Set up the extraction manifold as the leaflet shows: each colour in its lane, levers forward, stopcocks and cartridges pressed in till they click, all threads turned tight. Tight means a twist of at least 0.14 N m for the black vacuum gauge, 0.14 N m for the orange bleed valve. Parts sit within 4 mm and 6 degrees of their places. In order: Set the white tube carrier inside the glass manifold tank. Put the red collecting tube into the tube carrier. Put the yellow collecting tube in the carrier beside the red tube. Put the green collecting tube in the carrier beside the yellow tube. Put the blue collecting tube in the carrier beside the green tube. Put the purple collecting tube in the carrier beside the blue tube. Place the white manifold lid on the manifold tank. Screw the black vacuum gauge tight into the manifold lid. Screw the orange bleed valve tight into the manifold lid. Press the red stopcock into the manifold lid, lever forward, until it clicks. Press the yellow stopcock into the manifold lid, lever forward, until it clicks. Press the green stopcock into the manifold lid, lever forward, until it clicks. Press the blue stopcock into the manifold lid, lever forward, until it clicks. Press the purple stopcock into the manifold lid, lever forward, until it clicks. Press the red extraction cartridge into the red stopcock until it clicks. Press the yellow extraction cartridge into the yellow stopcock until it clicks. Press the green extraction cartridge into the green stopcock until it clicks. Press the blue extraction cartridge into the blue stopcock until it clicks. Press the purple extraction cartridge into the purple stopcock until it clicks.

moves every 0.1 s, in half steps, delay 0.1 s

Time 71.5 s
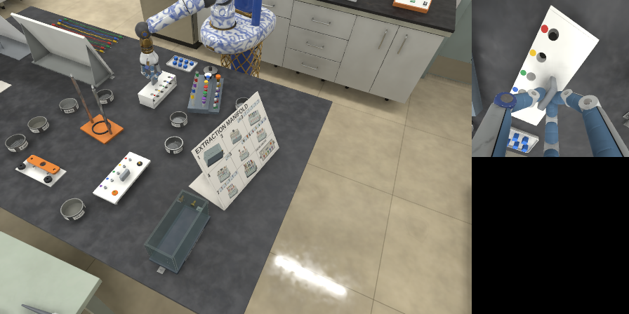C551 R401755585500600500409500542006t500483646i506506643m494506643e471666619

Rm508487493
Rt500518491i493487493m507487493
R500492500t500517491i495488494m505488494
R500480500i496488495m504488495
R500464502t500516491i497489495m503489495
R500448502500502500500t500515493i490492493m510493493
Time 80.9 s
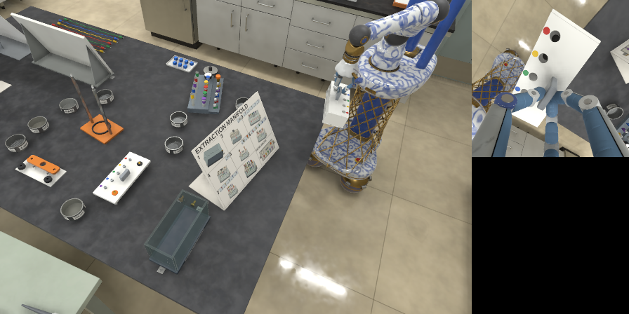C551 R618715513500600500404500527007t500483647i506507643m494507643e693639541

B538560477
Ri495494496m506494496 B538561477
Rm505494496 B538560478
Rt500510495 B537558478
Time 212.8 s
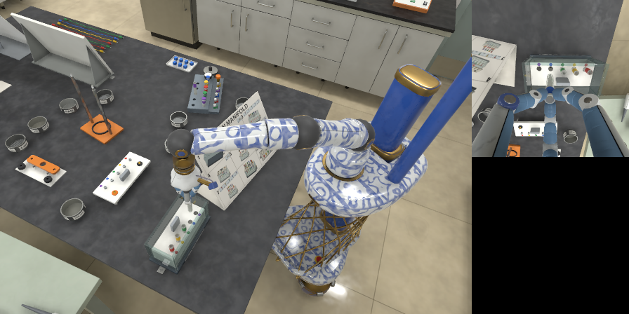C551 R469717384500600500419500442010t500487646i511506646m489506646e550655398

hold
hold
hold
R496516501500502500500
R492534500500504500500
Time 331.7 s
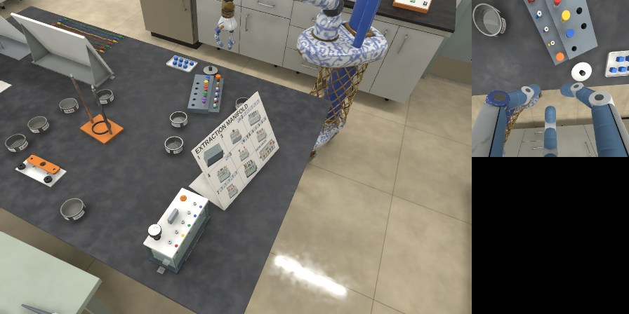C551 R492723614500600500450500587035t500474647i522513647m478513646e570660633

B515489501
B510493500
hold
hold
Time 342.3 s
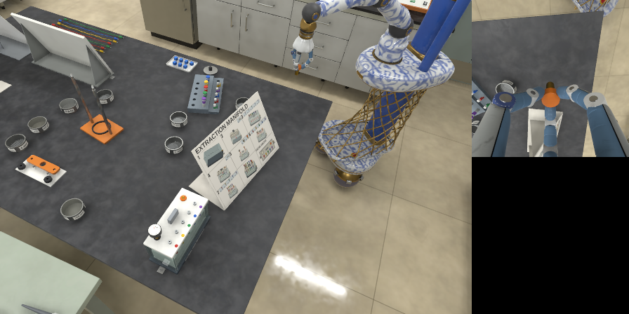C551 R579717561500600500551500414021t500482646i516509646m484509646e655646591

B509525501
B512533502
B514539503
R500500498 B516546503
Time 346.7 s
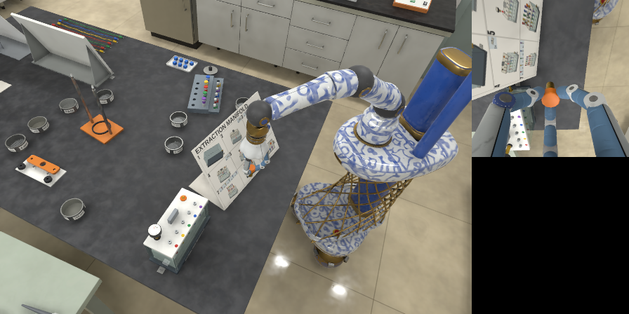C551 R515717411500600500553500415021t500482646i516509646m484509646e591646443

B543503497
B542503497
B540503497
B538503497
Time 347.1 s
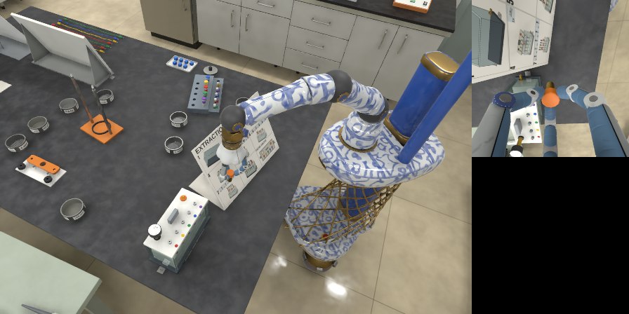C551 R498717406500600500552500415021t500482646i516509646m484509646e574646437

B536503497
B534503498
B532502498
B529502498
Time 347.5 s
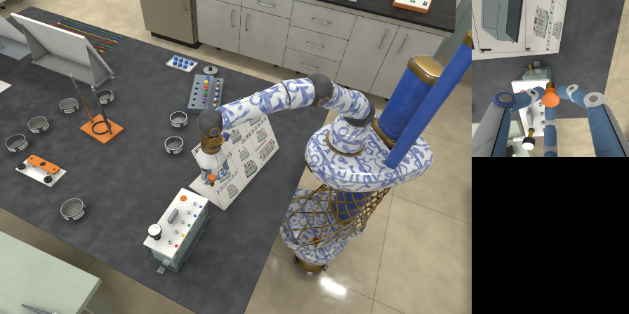C551 R484717401500600500551500414021t500482646i516509646m484509646e560646432

B526502498
B523502498
B520501498
B516501499
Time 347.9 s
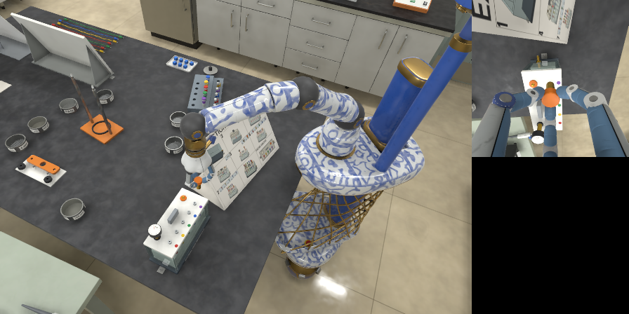C551 R474717399500600500551500414021t500482646i516509646m484509646e550646429

B513501499
B509501499
B505501500
hold
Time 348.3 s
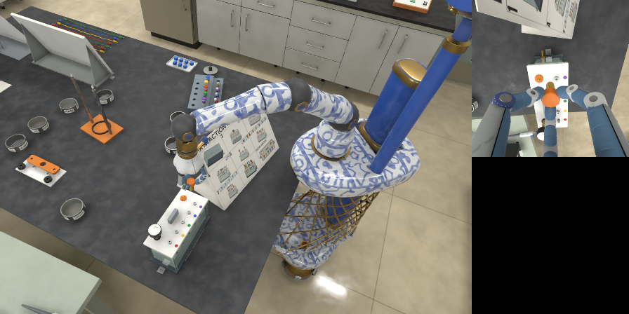C551 R470717397500600500551500414021t500482646i516509646m484509646e546646427

hold
hold
R488510501500476500500
R478522501500450500500
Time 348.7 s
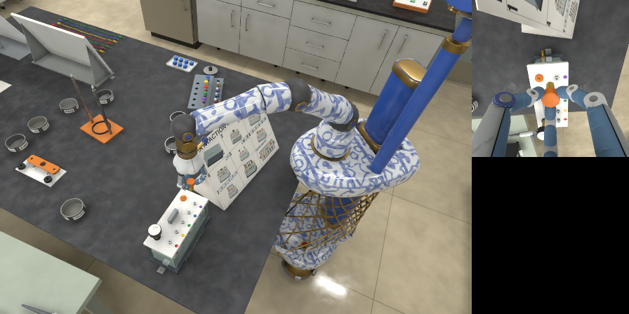C551 R469718397500600500557500418021t500482646i516509646m484509646e545647427

R470532502500436500500
R468534505500434500500
R474538503500444500500
R482540502500460502500
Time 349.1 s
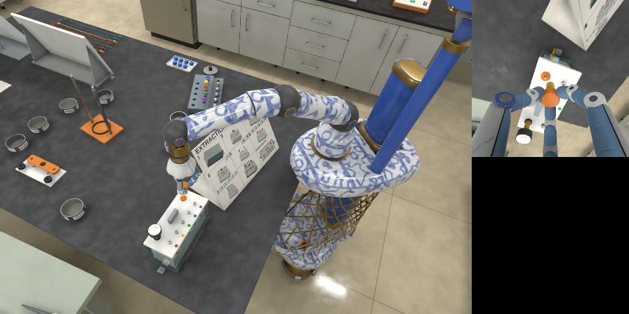C551 R463725398501600500587499451021t500482646i516509646m484509646e538656429

R490524500500480502500
R498508500
R500500500
hold
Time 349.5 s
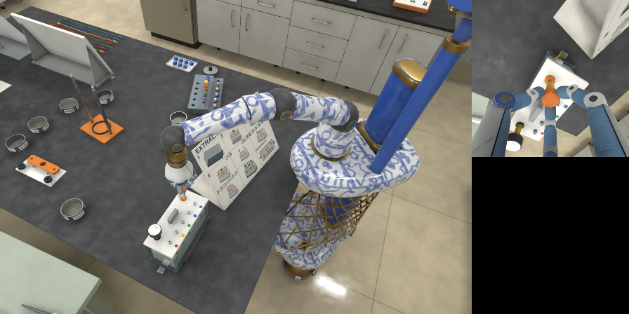C551 R462729398500600500591500459021t500482646i516509646m484509646e537657429

hold
R498504502
R499510504
R498512502
R500510500
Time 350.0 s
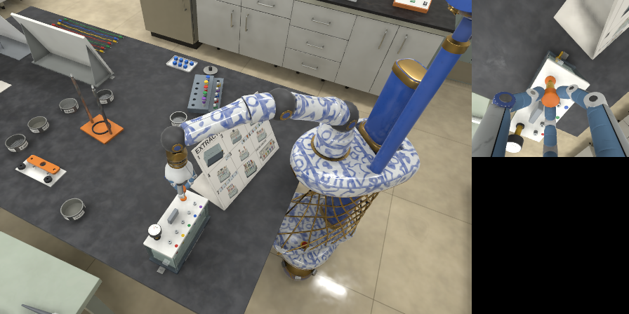C551 R461730398500600500591500459021t500482646i516509646m484509646e537658429

R500508500
R500508502
hold
R500500500
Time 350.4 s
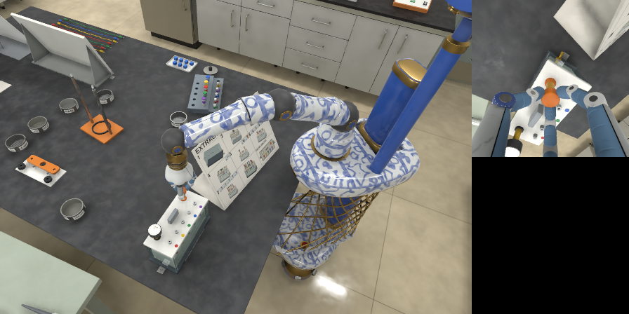C551 R461732398500600500591500459021t500482646i516509646m484509646e537658429

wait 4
R502498500
hold
hold
R502498500500546500500
R502498500498594500500
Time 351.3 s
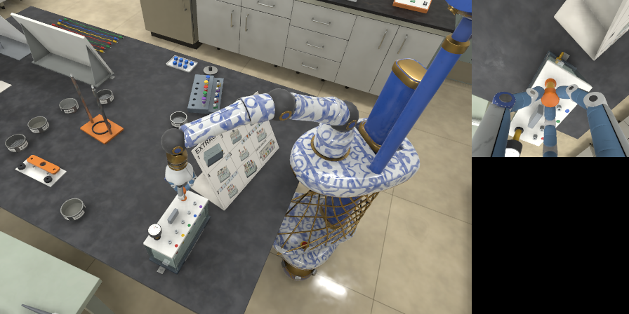C551 R461732398500600500585500447021t500481646i516508646m484509646e537658428

R502498498498614500500
R502498500498614500500i480490488m517490490
R502500500500614500500
R502498500498616500500e506506478
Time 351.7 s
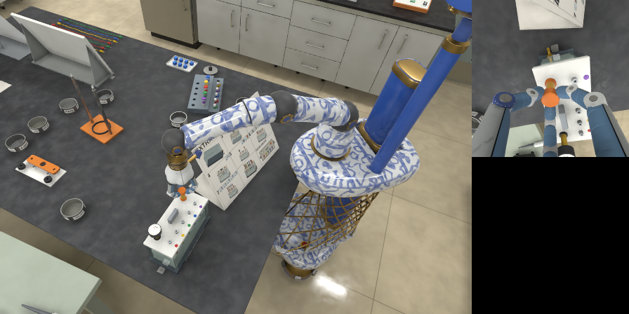C551 R461732398499600500517500401021t500481646i516509646m484509646e538658426

R502498500498616500500
R502498500498614500500
R500500500498614498500
R500500500498614498500
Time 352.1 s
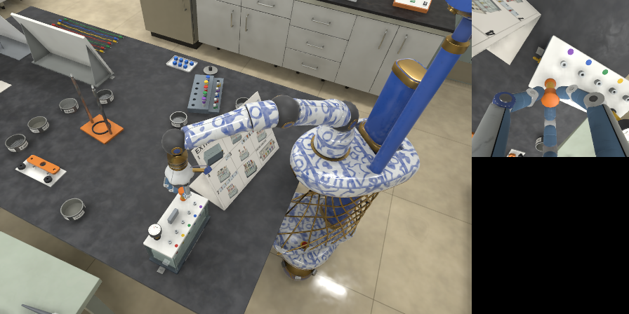C551 R461732398500600500436500423021t500482646i516509646m483509646e539660422

R502498500500614500500
R502500500500614500500
R502500500498614500500
R502500500498614500500
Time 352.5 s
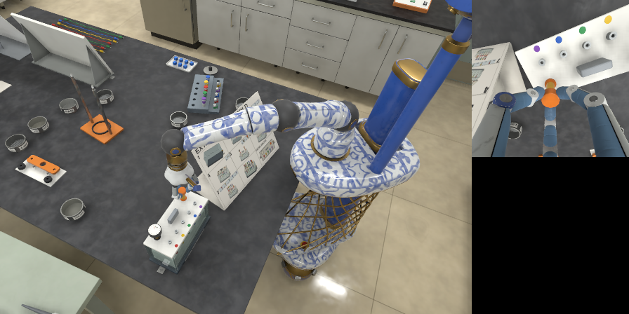C551 R461732398500600500400500497021t500482646i516509646m483509646e540661420

R502500500500616500500e505510483
R502500500500616500500
R502500500498614500500
R502500502498614500500
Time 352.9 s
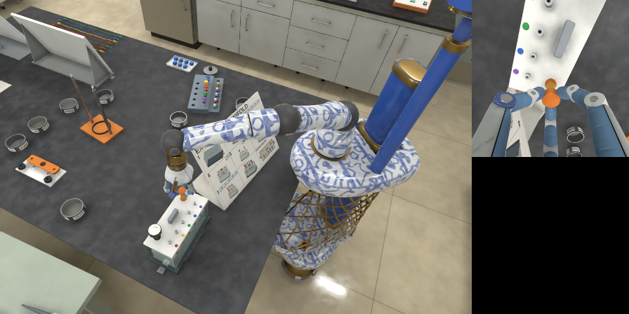C551 R461732398500600500432500574021t500483646i516510646m484510646e540663417

R502500502500614500500
R502500500500614500500
R502500500500614500500
R502500502500616500500e503512487
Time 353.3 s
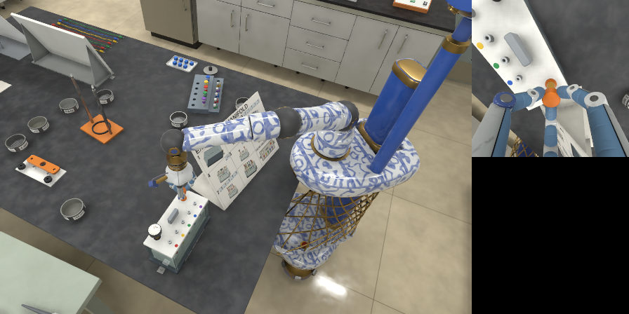C551 R461732398500600500511500599021t500482646i517509646m484510646e541664416

R502500502500616500500
R504500499498606500500t500512494i484491491m513491493
R504500499498566500500t500504498i494497497m504497498
R502500500500526500500t500499500i500501500m499500500
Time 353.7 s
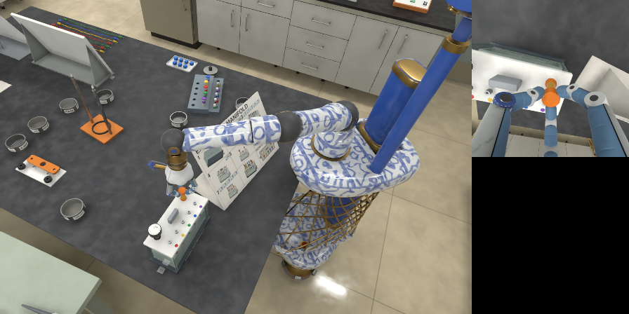C551 R461732398500600499573501568022t500481646i518508646m485510646e542666414

R502500500i500502500m498501500
Rt500499500i500502500m498501500
Rt500499500i500502500m497501500
Rt500498499i501502499
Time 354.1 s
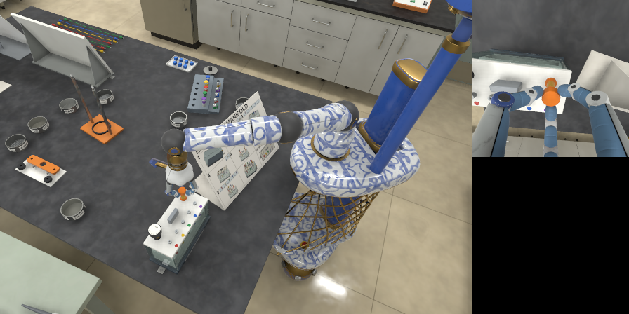C551 R462732398500600500575500566027t500479647i520510647m483511646e542666413

Rt500498499
hold
Rt500499500
Rt500499501i500500501m499500501
hold
Ri500500501m499500501
Rm499500500
hold
R500500500500492500500
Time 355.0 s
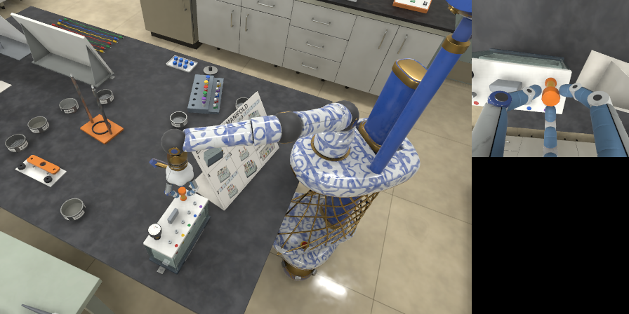C551 R462732398500600500575500567032t500476647i521512647m480512647e542666414

R498500502500450500500
R496498503500406500500
R496498503502386500500
R498498500502382500500e498498509
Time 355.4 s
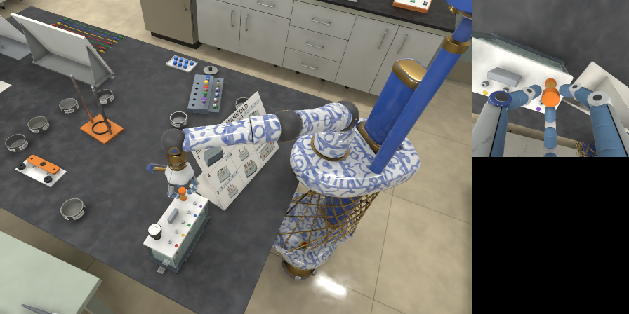C551 R461732398500600500537500593032t500476647i521512647m479512647e541665416

R500498500500382500500
R500498500500382500500
R500500502500382500500
R500500500500382500500
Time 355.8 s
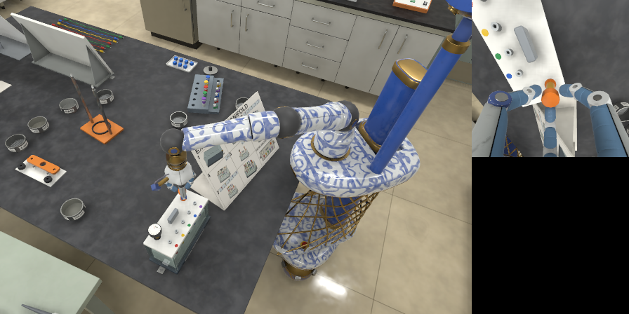C551 R461732398500600500451500587032t500476647i521512647m479512647e540663418

R500498500502382500500e499496506
R502498500502382500500
R502500500502380500500
R500500500500380500500
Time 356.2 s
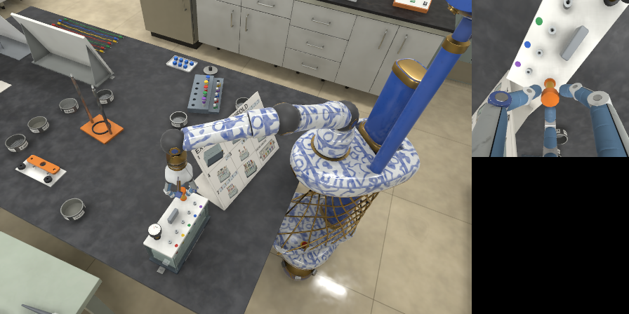C551 R461732398500600501402500518032t500476647i521512647m479512647e540662419

R500500502500382500500
R500500502502382500500
R500500500502382500500
R500498498500382500500e496496509
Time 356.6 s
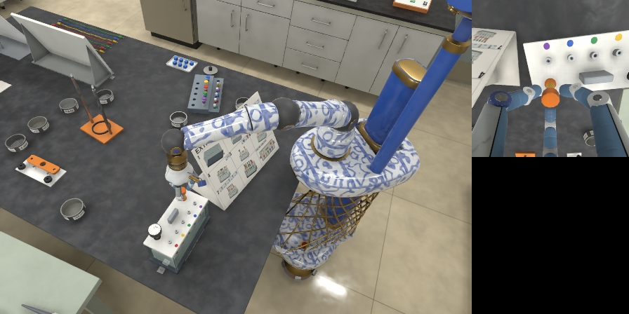C551 R461732399500600500424500435032t500476647i521512647m479512647e539660423

R500498500500382500500
R500498502502382500500
R500500500502382500500
R500500500502382500500
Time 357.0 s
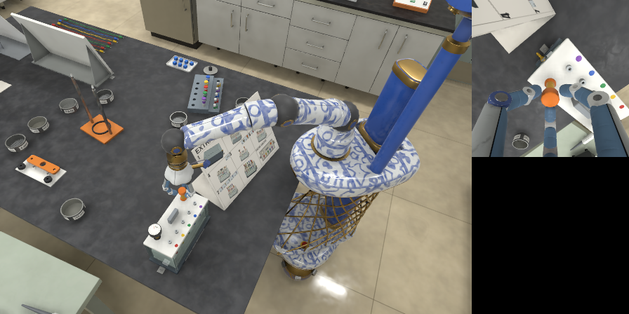C551 R461732399500600500502500400032t500476647i521512647m479512647e538659425

R500500500502382500500
R500500500500390500500
R500500500500430500500
hold
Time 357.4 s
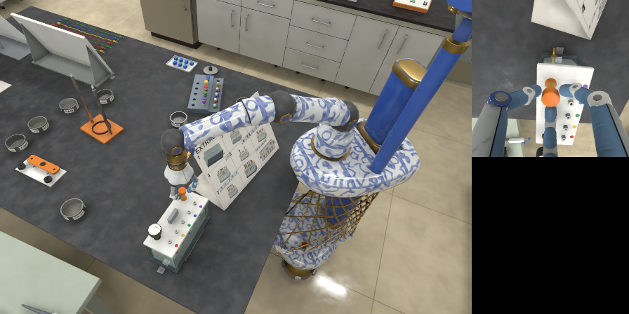C551 R461733398500600500574500433032t500476647i521512647m479512647e537658428

hold
hold
Rt500505500i495498500m505498500
R502498500500504500500
R502498500500506500500t500506500i495497500m505497500
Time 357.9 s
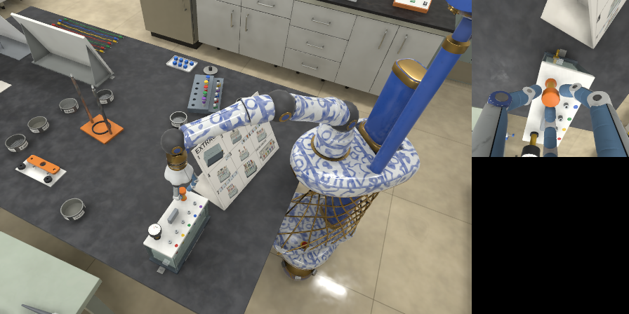C551 R461732398500600500577500436027t500479647i519511647m481511647e537658428

R500500500500512500500t500501500
R500500500500550500500t500507497i492495496m508495496e506502489
R500500502498594500500t500513493i484491491m515491491
R500500502498614500500t500517491i479489487m520488487
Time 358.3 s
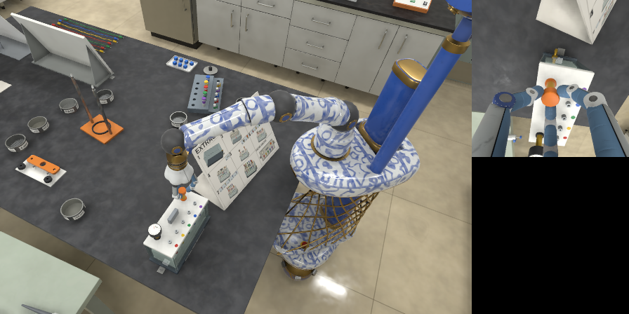C551 R461732398500600500557500418023t500481647i517509647m484510647e538658426

R500500500498618500500m519488488
R500498500500618500500
R500498500500618500500
R500498500498618500500
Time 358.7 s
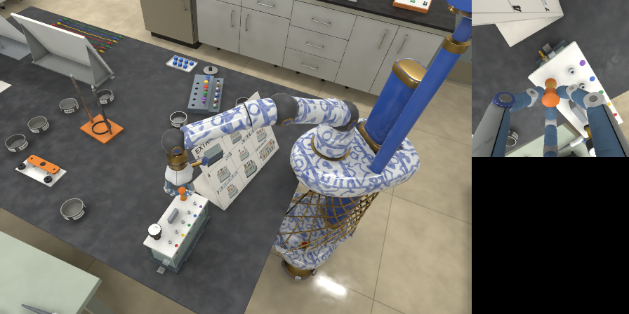C551 R461733399500600500473500404021t500482646i517509646m485510646e539659424

R502498500498618500500e507508482
R500498500498618500500
R500498500500616500500
R500498500498618500500
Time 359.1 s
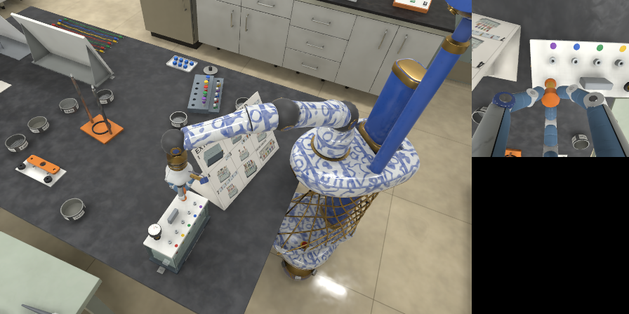C551 R461733398500600500409500459021t500482646i517509646m484510646e539661420

R500500500498618500500
R502498500498618500500
R500498500500618500500
R500498500500618500500
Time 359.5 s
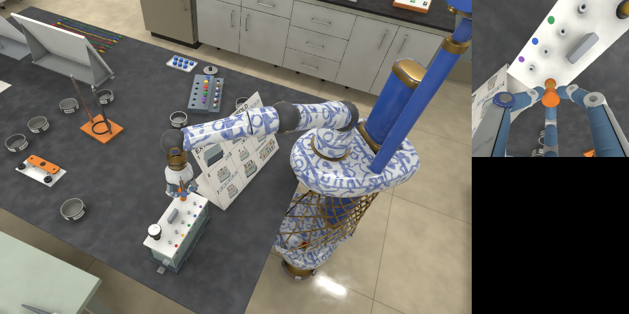C551 R461733398500600500410500544021t500482646i517509646m485510646e540663418

R500500500498616500500e505510485
R500498502498616500500i480490488m518487488
R500498502500618500500
R500498500500618500500
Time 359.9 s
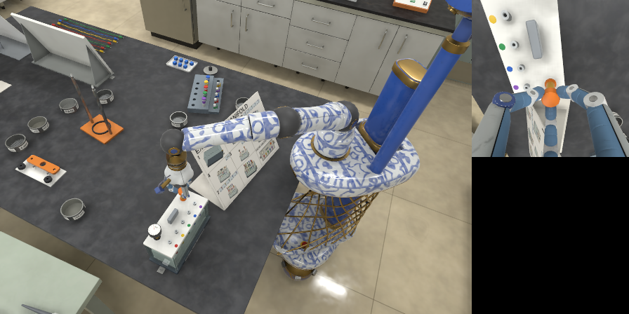C551 R461733398501600500476500597021t500482646i517509646m484510646e540665416

R500498500500618500500
R500498500500618500500
R500498502500610500500t500512495i484492492m514490492
R502498502500572502500t500504499i494497498m505497498
